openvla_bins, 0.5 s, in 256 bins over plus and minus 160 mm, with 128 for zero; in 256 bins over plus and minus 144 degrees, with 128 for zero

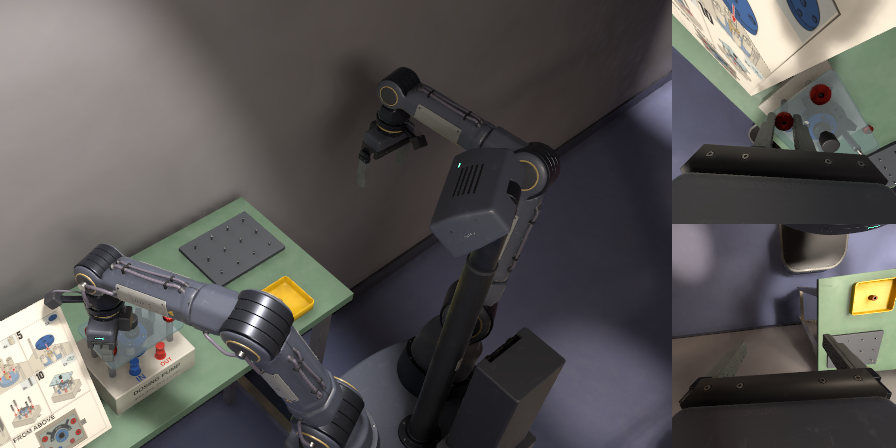R 100 -118 1868, -12 70 70, -73 42 -54, 110. L -423 233 1586, -12 70 70, 0 -71 71, 24. Base. Camera 1479, 12 -70 -71

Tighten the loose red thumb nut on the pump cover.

128 128 128 128 128 128 255 128 128 128 129 124 124 91 128 128 128
